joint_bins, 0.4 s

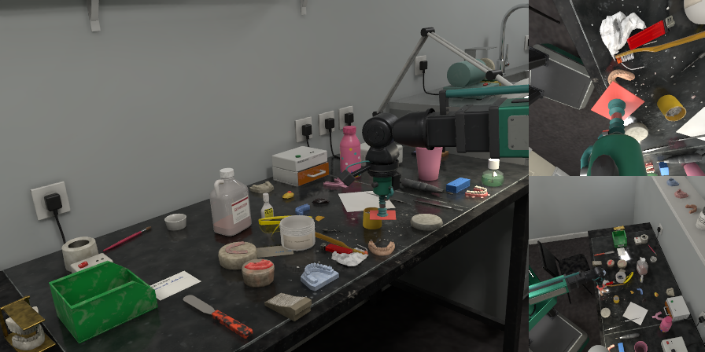R joints -60 86 39 39 0 -86 109, 326 482 90, 0 0 -100, 75 66 0, 0. Torso joints 592. Camera -682 634 519, 95 10 -30, 8 -99 -8

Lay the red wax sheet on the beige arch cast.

128 112 131 131 128 144 128 0 128
